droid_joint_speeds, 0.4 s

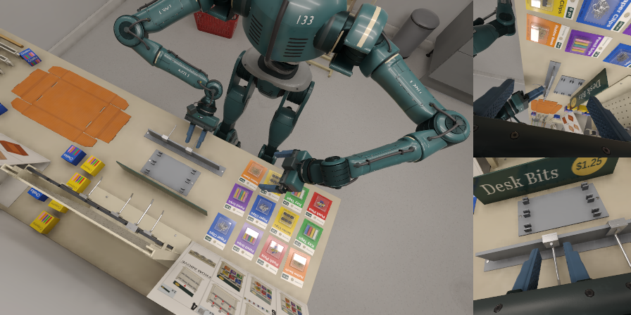R joints 70 39 -116 126 7 -82 -71, 412 -131 60, 72 -1 -69, 0 -100 1, 35. L joints 83 63 -92 109 116 -56 -56, 428 166 189, 1 -63 -77, 100 1 0, 110. Torso joints 436. Base. Camera 739 137 878, -39 -11 -91, -46 88 9

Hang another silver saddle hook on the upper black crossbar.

[-0.07, -0.07, -0.07, -0.20, -0.09, 0.11, 0.08, 0.88, 0.00, 0.00, 0.00, 0.00, 0.00, 0.00, 0.00, 0.00, 0.001, 0.000, 0.000, 0.000]
